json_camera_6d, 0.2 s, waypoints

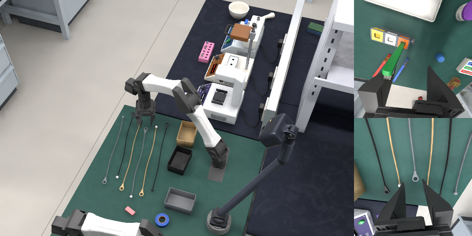R -150 32 2051, 2 68 74, -100 1 1, 44. L -288 502 1558, -2 63 78, -24 75 -61, 75. Camera 1658, 1 -63 -77
{"right": {"position": [-0.150, 0.032, 2.051], "rotation": [0.000, 0.736, -0.677, -1.000, 0.011, 0.012], "gripper": 0.044}, "left": {"position": [-0.288, 0.502, 1.558], "rotation": [0.970, 0.204, -0.135, -0.243, 0.753, -0.612], "gripper": 0.075}}

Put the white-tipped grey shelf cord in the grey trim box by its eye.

{"right": {"position": [-0.155, 0.036, 2.061], "rotation": [-0.037, 0.736, -0.677, -0.999, -0.016, 0.037], "gripper": 0.044}, "left": {"position": [-0.288, 0.502, 1.558], "rotation": [0.970, 0.204, -0.135, -0.243, 0.753, -0.612], "gripper": 0.075}}
